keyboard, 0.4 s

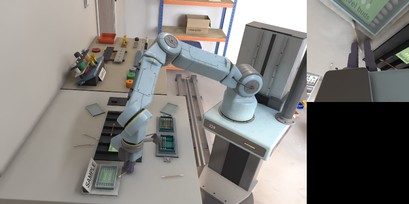R -44 623 565, -6 100 -7, -74 0 67, 12. Camera 639, 3 54 84, 100 -5 0

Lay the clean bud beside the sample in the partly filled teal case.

> a1 x12
